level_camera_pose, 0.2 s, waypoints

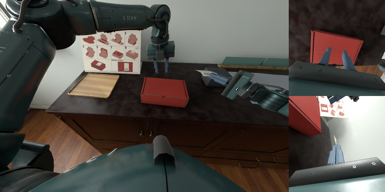R 326 263 388, -59 6 80, 2 -100 9, 0. L 86 251 424, 18 98 6, 97 -17 -16, 36. Base. Head 9 46. Camera 400, 0 72 70, 100 0 0
R582566347441506580502400509000 L521563356518598506597483484036 B500500500 E500500

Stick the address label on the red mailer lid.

R570566344439511579503401517000 L521563356519598506597482485036 E501500
